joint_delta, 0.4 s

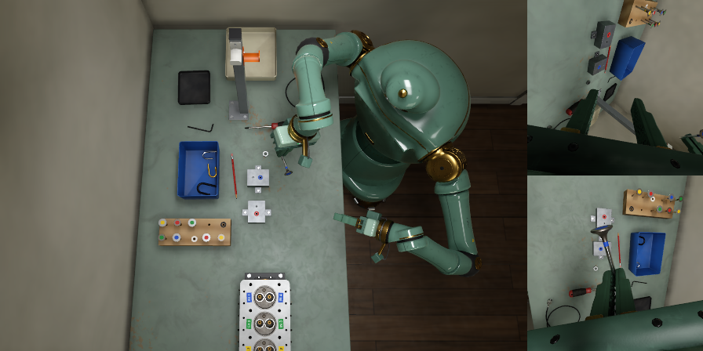R joints 153 0 -87 47 -134 145 -82, 582 -37 415, 33 -6 -94, 90 -28 33, 4. L joints 63 66 -14 130 -102 74 -97, 511 194 232, 49 -74 -46, 46 -23 86, 45. Torso joints 142. Base. Camera 801 202 1447, -13 -20 -97, -83 55 0

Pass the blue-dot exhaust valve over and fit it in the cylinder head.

R392466594567521458679496 L584476454497497543423500 B500500500
